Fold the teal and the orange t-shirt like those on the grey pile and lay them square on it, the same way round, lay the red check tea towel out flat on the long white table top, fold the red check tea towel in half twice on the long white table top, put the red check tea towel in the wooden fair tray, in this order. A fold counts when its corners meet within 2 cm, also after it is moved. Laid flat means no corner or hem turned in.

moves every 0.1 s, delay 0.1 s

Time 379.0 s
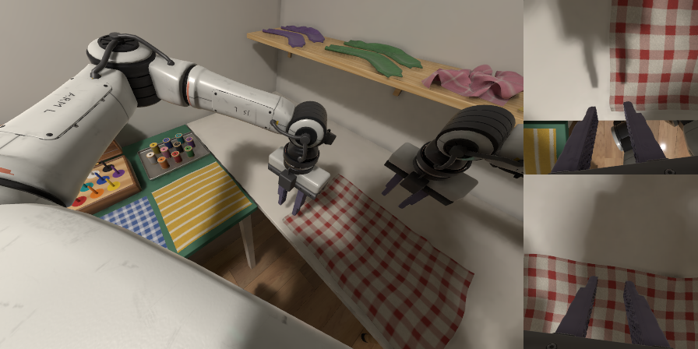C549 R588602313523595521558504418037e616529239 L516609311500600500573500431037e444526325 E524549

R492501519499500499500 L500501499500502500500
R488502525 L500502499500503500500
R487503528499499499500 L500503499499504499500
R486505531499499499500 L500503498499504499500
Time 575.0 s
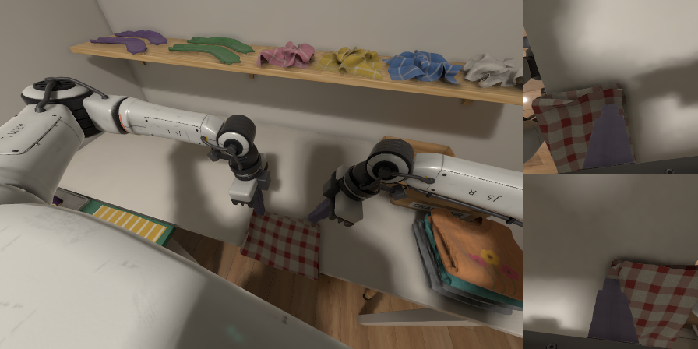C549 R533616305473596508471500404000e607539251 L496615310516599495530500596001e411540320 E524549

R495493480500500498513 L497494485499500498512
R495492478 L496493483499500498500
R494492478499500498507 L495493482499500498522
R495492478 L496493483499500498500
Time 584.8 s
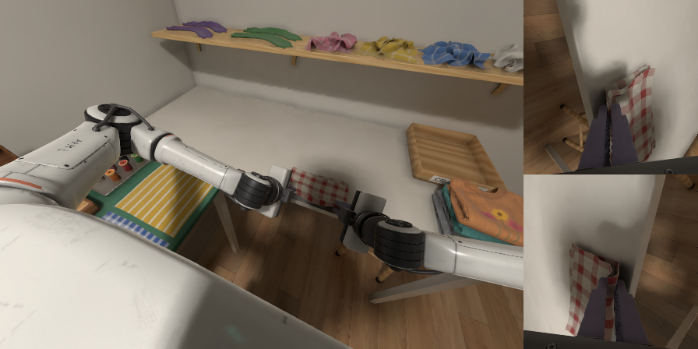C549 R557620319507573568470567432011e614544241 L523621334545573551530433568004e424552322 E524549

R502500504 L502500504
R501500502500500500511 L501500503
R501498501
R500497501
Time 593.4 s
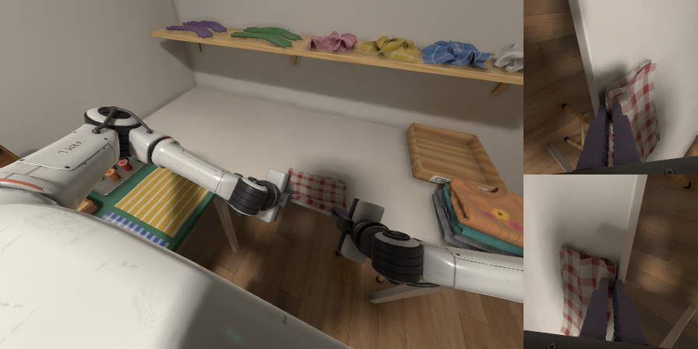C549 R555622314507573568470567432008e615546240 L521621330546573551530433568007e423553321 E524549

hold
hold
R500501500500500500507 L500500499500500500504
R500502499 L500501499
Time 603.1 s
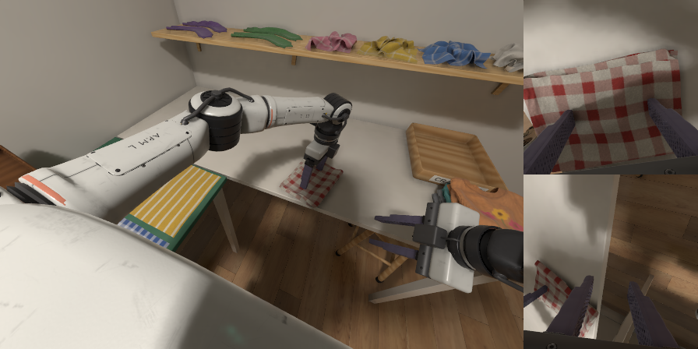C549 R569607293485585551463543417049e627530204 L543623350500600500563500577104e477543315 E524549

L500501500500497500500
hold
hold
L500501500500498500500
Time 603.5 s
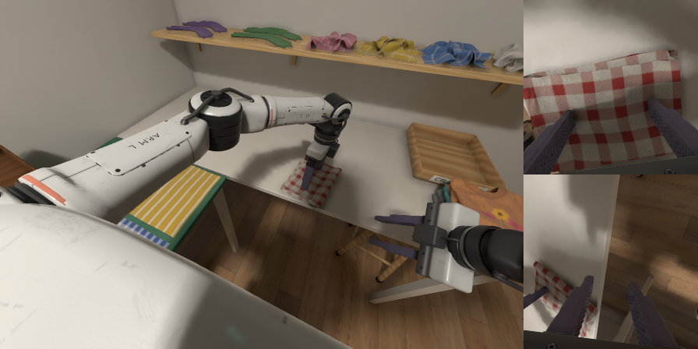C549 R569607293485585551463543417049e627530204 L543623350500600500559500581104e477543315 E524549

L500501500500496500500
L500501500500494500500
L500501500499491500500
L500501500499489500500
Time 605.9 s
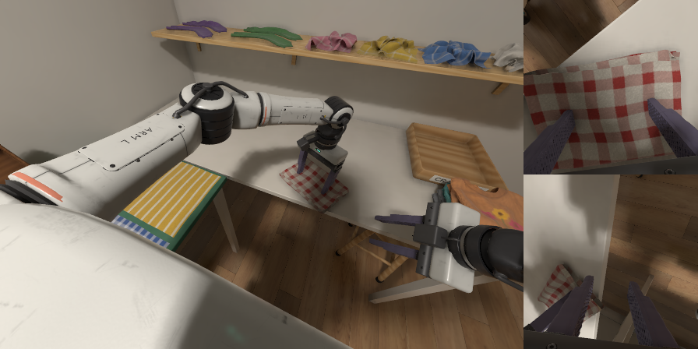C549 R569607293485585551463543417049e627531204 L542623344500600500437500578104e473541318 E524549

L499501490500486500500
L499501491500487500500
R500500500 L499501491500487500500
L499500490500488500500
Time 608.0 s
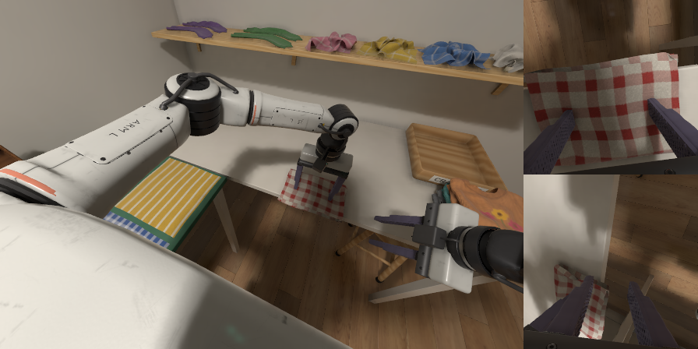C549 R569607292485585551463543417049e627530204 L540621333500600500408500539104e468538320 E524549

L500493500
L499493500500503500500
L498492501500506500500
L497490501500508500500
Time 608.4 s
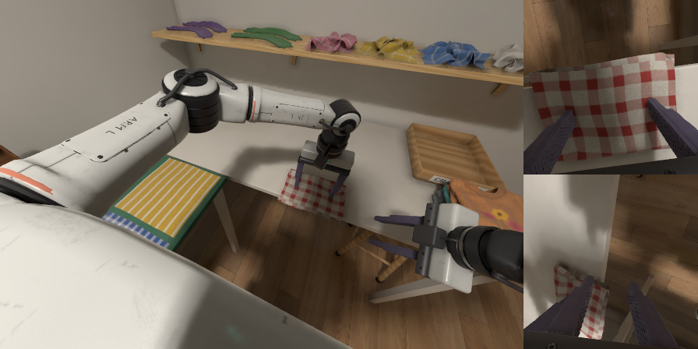C549 R569607292485585551463543417049e627530204 L540618332500600500409500541104e467536320 E524549

R499500500 L496489500500509500497
L494489499500509500500
R498500501 L493489500500509500500
R498500501 L493491500499509500500
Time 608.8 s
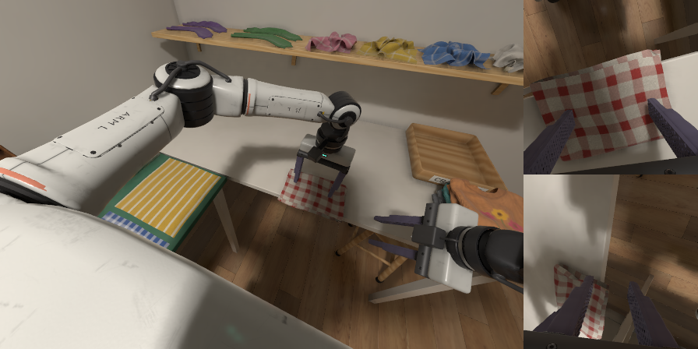C549 R569607292485585551463543417049e627530204 L538614333500600500415500552101e465534321 E524549

R498500501499500500503 L493493500500510500497
R498500501500500500500 L492496499502512500500
R498500502501500499504 L492497499503514499500
R498500502 L492498499504515498500
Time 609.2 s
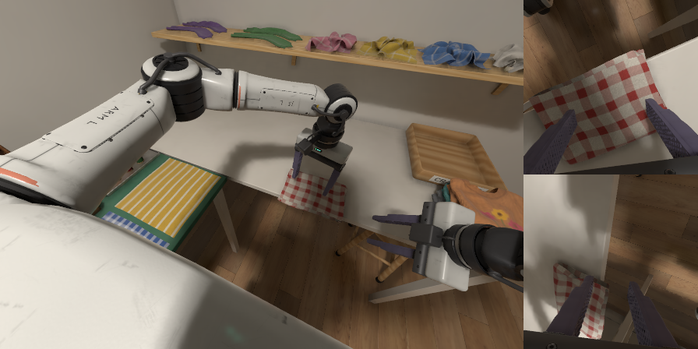C549 R568607293485585550463543417049e627530205 L535611332501600501424500565098e461531322 E524549

R497501503501500499505 L491499498505516497496
R497501503501501498500 L490500497506516497500
R496501503 L491499497505516497497
R495501505501501499500 L490499497505516498500
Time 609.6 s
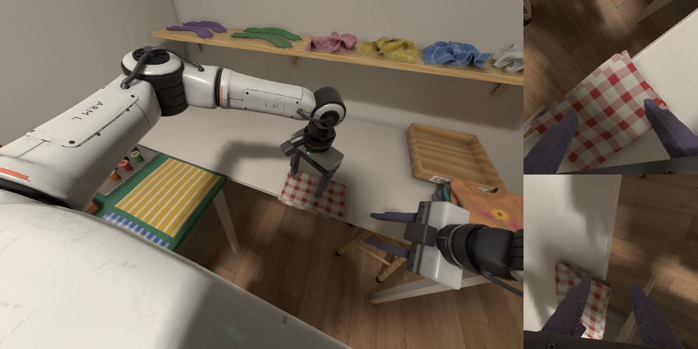C549 R567607294487585552464544418055e627530208 L531610332506599508442496581094e453530324 E524549

R495502505501501499503 L490499497505516498500
R495502505501500498500 L491499496505517497500
R496502506501500498500 L491499496506517497495
R495502506 L491500496506517497500
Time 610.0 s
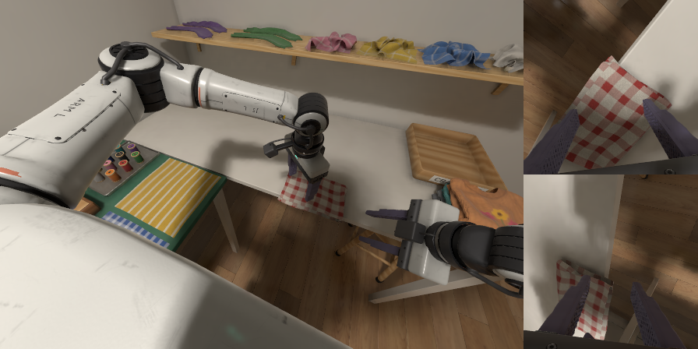C549 R565608296490584553464546419058e626531212 L527609330513598514464491593091e445529325 E524549

R495502505501501499503 L491500496505516498500
R495502505502501498500 L492500497506515498500
R494502506502501497500 L493500497507514498495e485496499
R493502506502501497500e495501517 L493501496508513498500
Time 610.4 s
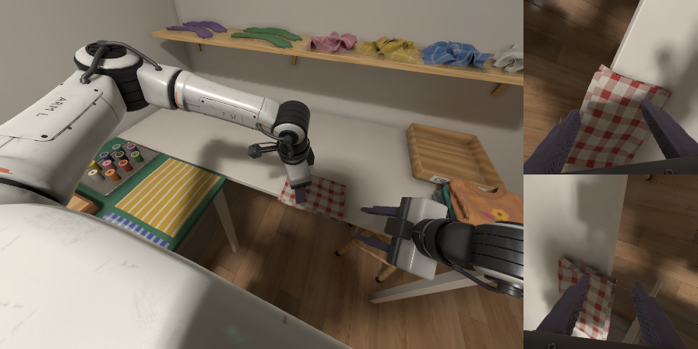C549 R563609299492584554464548420061e625532217 L523609329521596519487483598086e437529325 E524549

R493503506502501497504e495500517 L493502496509512498500
R492503507502501497500 L493503496509511499500
R492503507502501497500 L494502495509511499495
R492503507503501498500 L495502496509511499500
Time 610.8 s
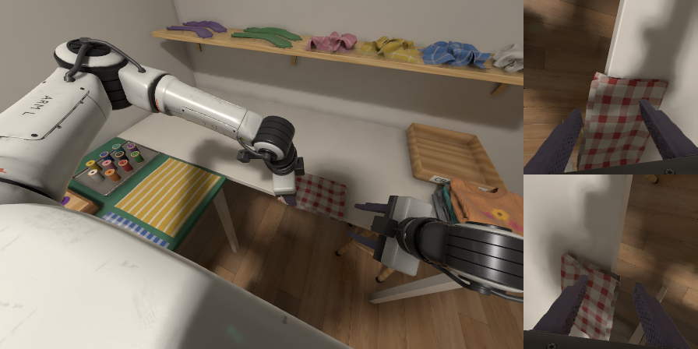C549 R560610301497582557465552422065e623532225 L520610327528592527505470595081e431528325 E524549

R492503507503501498503 L495503496509511498500
R493504506502501497500 L496504497508511499500
R494503506502500497500 L497503498508511499496
R495503505502500498500 L498503499508509499500
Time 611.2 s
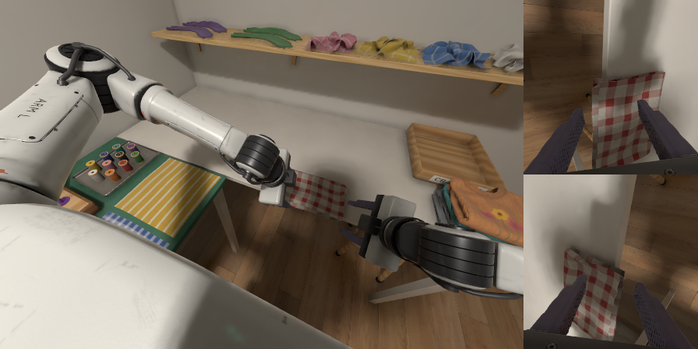C549 R556611304501580560466557425068e620535232 L518611325535587534520457588076e427529324 E524549

R495503505502501498500 L499503499507506499500
R496503505503501498500 L500503500506504499500
R497503504 L500503500506503499500
R497503503502500499500 L500503500505502499500
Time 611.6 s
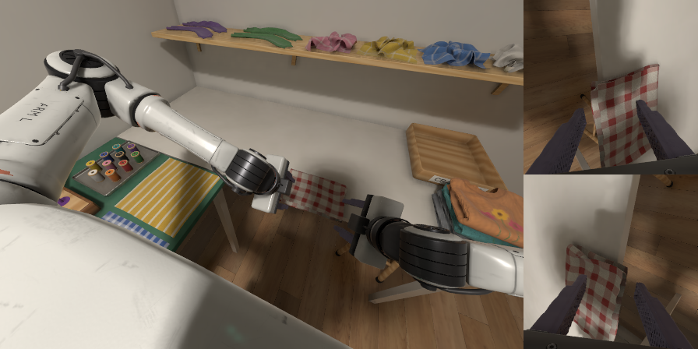C549 R554613307504578563468560427068e618537237 L518612325540583540528448581072e425531324 E524549

R497503503502500499500 L500503500505501499500
R497503503502500499500 L500504500505501499500
R498503503502500499500 L500503500505502499500
R498503503502500499500 L500503500504502499500e502503501
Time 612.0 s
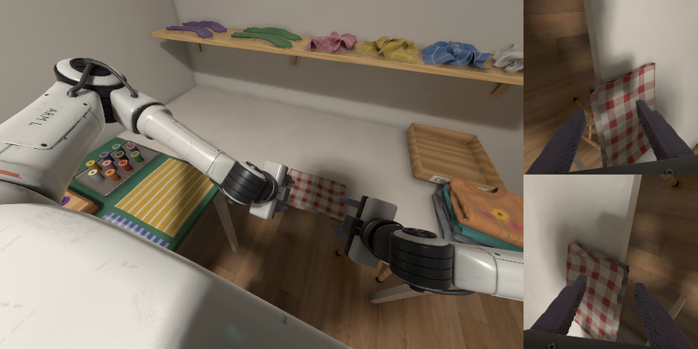C549 R553614308505576565468563429068e616540239 L518614325542579545529441575072e425534324 E524549

R498503503502500499503 L500503500504501499500
R499503502502500499500 L500503500504501499500
R500502502 L500503500503501499500
R500502501501500499500 L500502500503501500500
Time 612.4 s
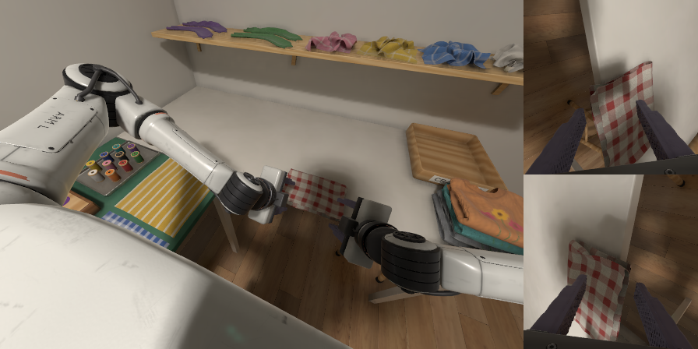C549 R552615309506574567469565431070e615542240 L518615325544575549530436571072e426536324 E524549

R499501501501500499500 L500502500503501500500
R499501501
hold
L500500500
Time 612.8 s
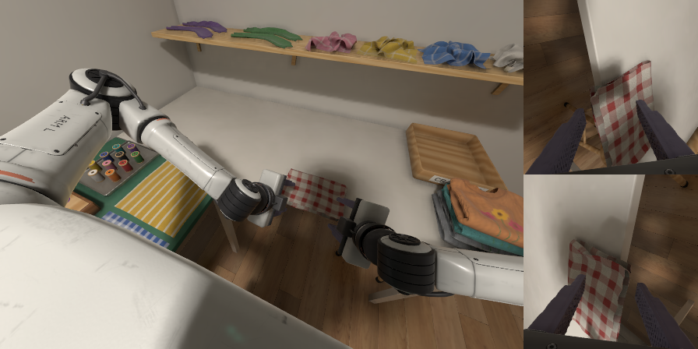C549 R552616310507573568470567432071e615543241 L518616325545573551530433568072e427538324 E524549

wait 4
L500500501
hold
hold
hold
R501502501 L501502501
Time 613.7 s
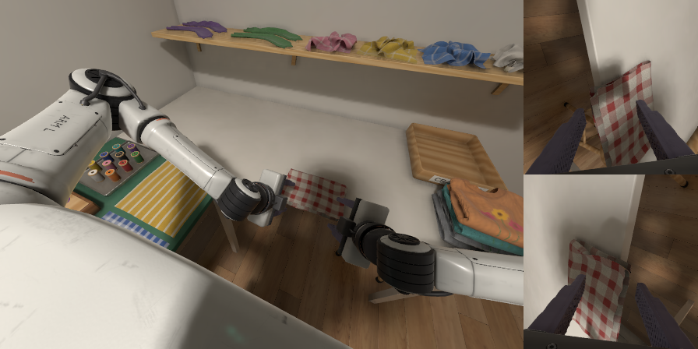C549 R552616310507573568470567432071e615543241 L518616325545573551530433568072e427538324 E524549

R502504502500501500503 L502504502
R502506503 L502506503
R501506504500500500504 L502506504500500500503
R502506505 L503507504
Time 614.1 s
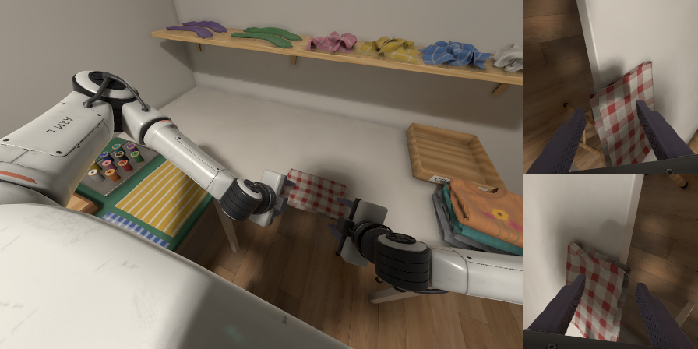C549 R553618311508573568469566432071e614544241 L518618326545573551530433568072e427538324 E524549

R503507506e499499502 L504507504500500500505
R503508507 L504508506
R503508508501500500504 L504508508500500500507
R504509509 L504509510
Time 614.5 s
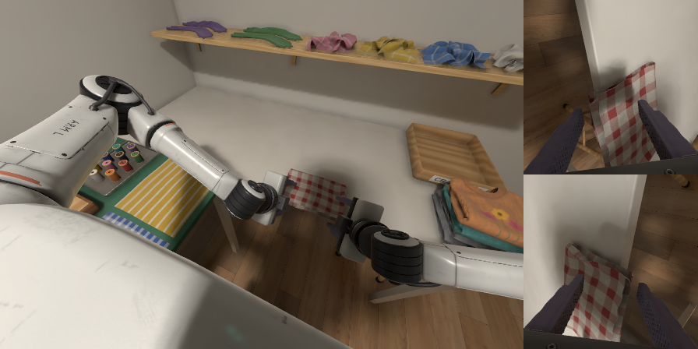C549 R554621314508573568470567432078e614544242 L520621329545573551530433568079e428540324 E524549

R505509511 L505510510
R505508510 L504509510e505502500
R504506508500500500495 L503506508500500500495e503498501
R502502504 L502500505
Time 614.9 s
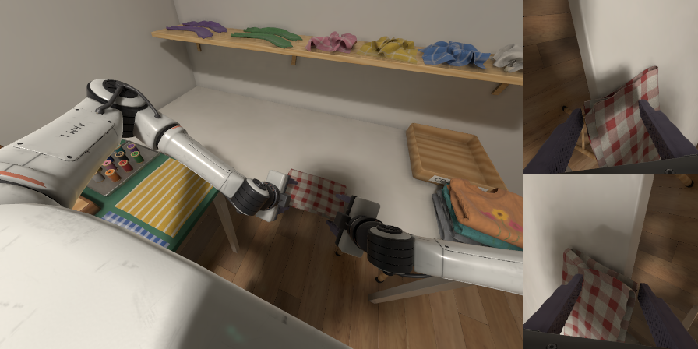C549 R556625318508573568469567432079e613546242 L522625333545573551530433568079e430542324 E524549

R500497500500500500489 L500497501500500500489
R499493499 L500493499
R499492499500500500481 L499492498500500500492
R499492499 L499492498
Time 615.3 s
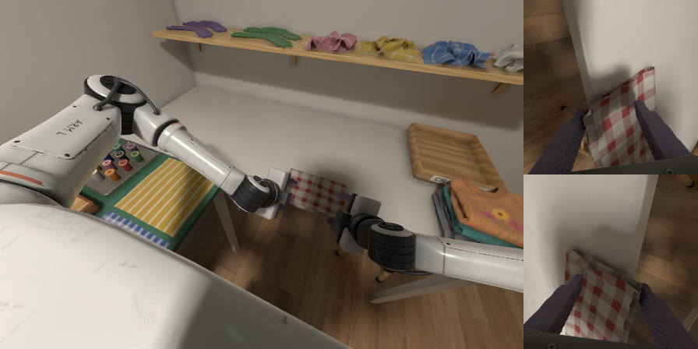C549 R556623318508572568470567432079e613545242 L522623333545573551530433568060e430540325 E524549

R500493498500500500473 L499493498500500500492
R500495497 L499495498
R499495498500500500490 L499496498500500500491
R498496498 L499497498
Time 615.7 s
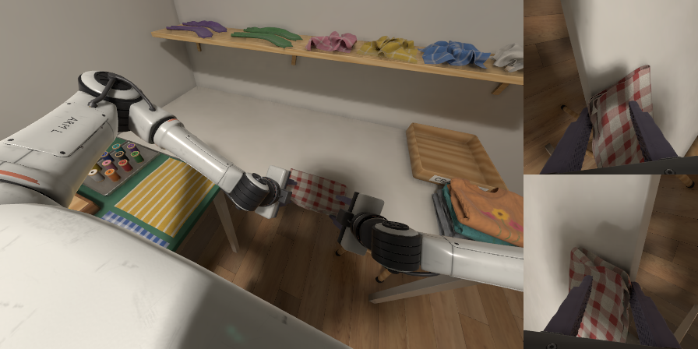C549 R555621317507573568470567432044e614544242 L522620332545573551530433568044e429539324 E524549

R499496499500500500491 L499497498500500500491
R499499497 L499498497
R499500497500500500493 L499499497500500500493
R499501497 L499501498
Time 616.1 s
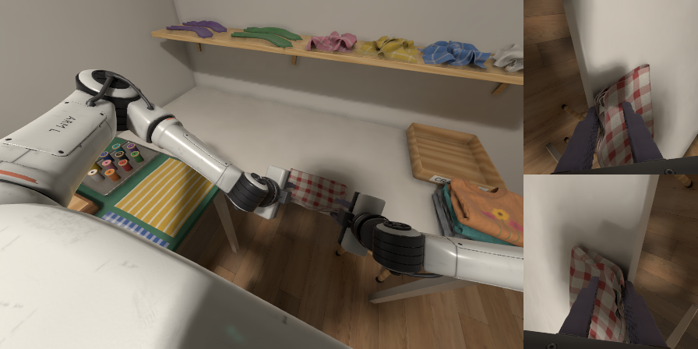C549 R555619316507573568470567432027e614543242 L521619331545573551531433568027e428538324 E524549

R499501497500500500493 L499502498500500500493
R499502498 L499502498
R499502499500500500494 L499501498500500500496
R499501499 L499501498
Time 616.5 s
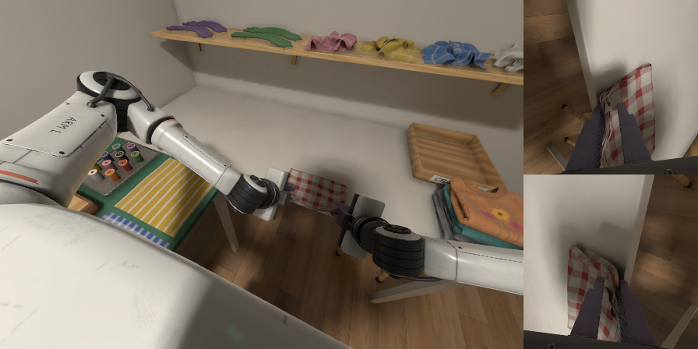C549 R555620315507573568470567432014e614544242 L521620330545573551530433568016e428539324 E524549

R500501499500500500497 L499502499500500500496
R500501499 L499502499
R500501499500500500497 L500501499500500500497
R499501499 L500501499
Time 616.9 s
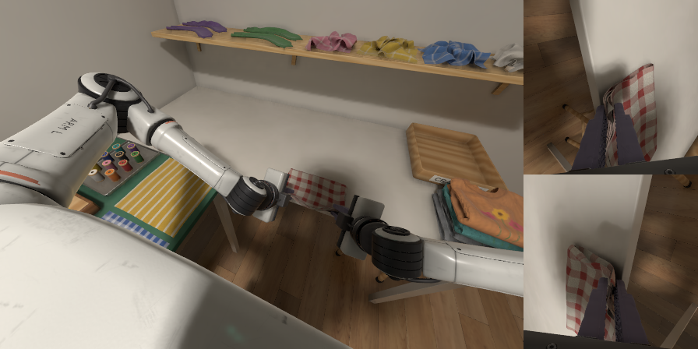C549 R554620315507573568470567432006e614544241 L520620330545573551530433568008e428539324 E524549

R499501499500500500495 L500501499500500500495
R499501499
R500502499 L499501499
hold
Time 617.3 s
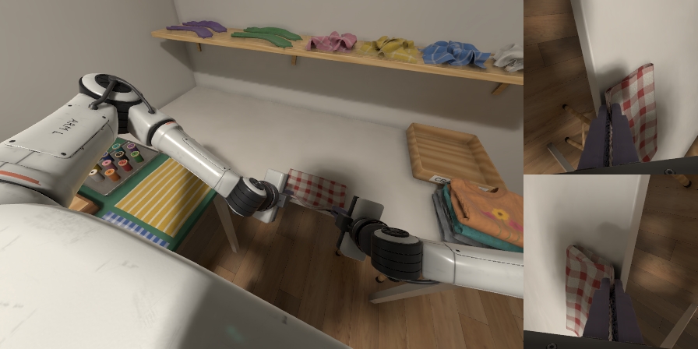C549 R554621315507573568470567432005e614545242 L520621330545573551530433568005e428540324 E524549

L500501499
hold
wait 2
R500498500 L500498500
R500495501 L500496501499500500500
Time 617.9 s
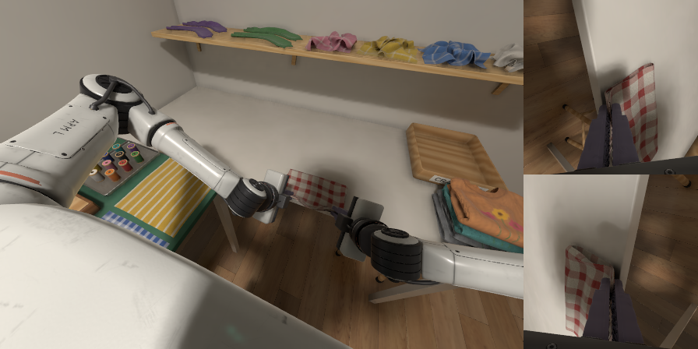C549 R554621314507573568470567432005e614545241 L520621329545573551530433568005e429540324 E524549

R501493502499500500500 L501494503
R502492503e501489501 L501493503499500500500
R502490504499500500500 L502490504499500501500
R502489505499500501500 L502488505
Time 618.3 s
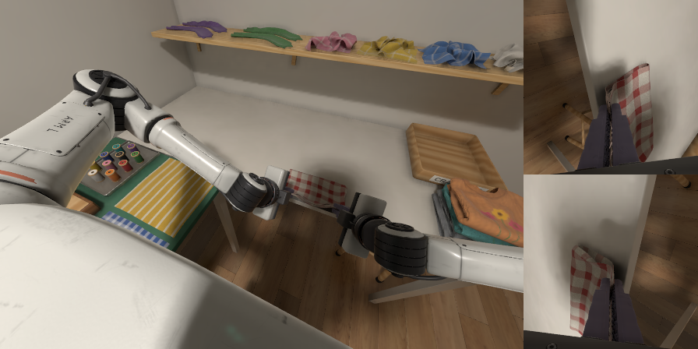C549 R555618315507573567469566431004e614542242 L521618330545574550530434569005e428538324 E524549

R503487506499500501500 L502487507499500500500
R504485507498500500500 L503485508499500500500
R504482509498500500500 L504482510498500501500e501482499
R505480511498500501500 L505480511e501479499
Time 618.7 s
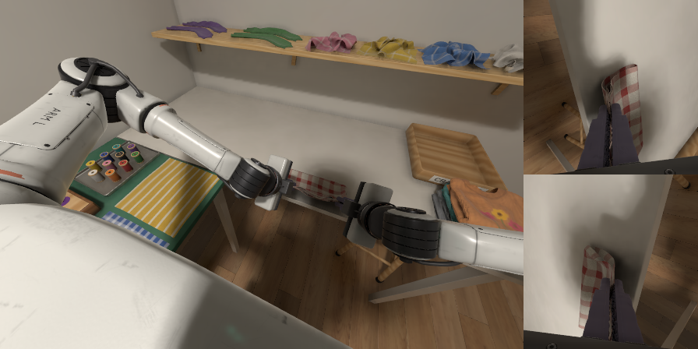C549 R556612318507575566469564430004e615538241 L522612333545575549531436570005e427534324 E524549

R507477514498500501500 L506477514498500501500
R507474516498500501500 L507474516498500501500
R506472516498500501500 L506472516498500501500
R507471515498500501500e498478499 L506471514498500501500
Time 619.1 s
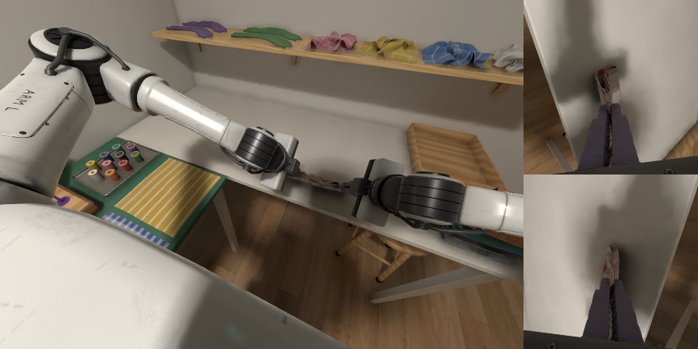C549 R559601324505577563468562428004e615530241 L525601340544577547532438572005e427524323 E524549

R505471512498500501500 L505471512498500501500
R504471509498500500500 L505470510498500501500
R503471507498500500500 L504470508
R503470506 L503471506499500501500e500482495
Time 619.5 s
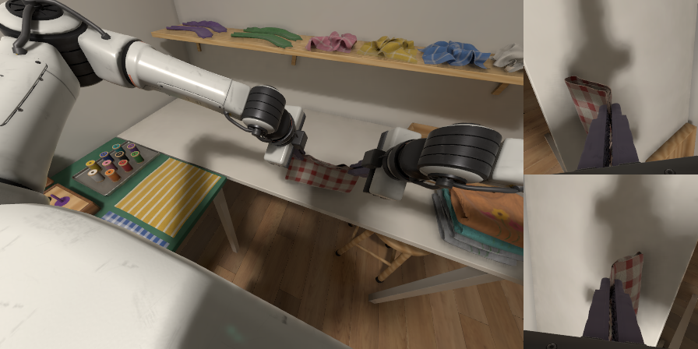C549 R561588329505579561467559426004e614522240 L527588344543579544533441574005e426517322 E524549

R502471504499500501500 L501472504
R501473502 L501472502499500500500
R500474500 L500474501
R500474500 L499475500
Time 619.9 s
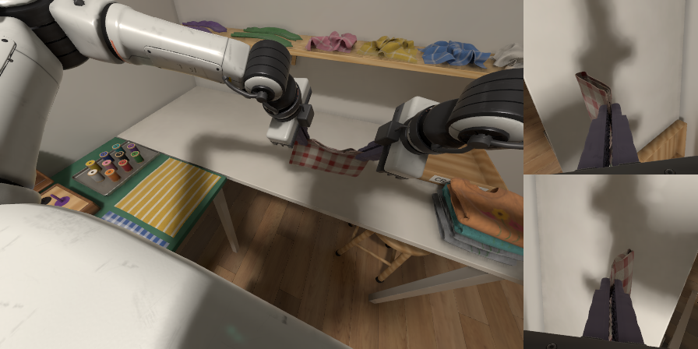C549 R562576331504580560467558425004e613516239 L527576346542580543533442575005e425510320 E524549

R500476500e497485497 L499476499
R500478500 L500478499
R499480499 L500480499
R499482498 L499482499
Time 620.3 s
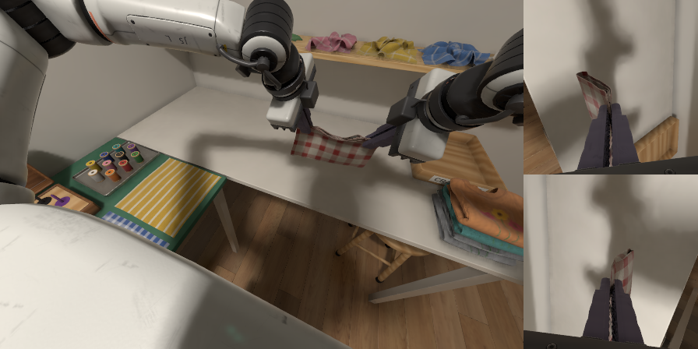C549 R561566330504580560467558425004e613510238 L527566346542580543533442575005e424506318 E524549

R499484498 L499484498500500501500
R499487498 L499487498
R500492499 L500492499
hold
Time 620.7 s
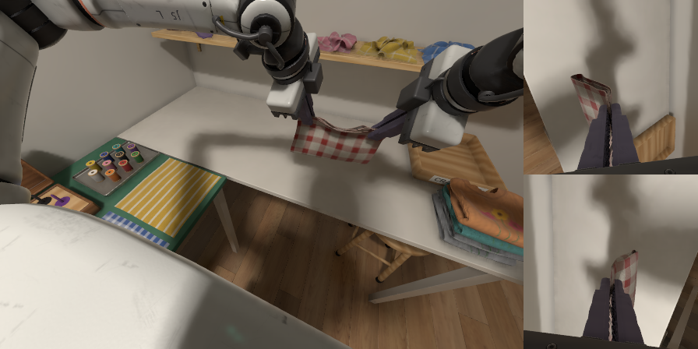C549 R561559330504580560467558425004e612508237 L527560345541580543534443575005e424503317 E524549

hold
hold
hold
hold
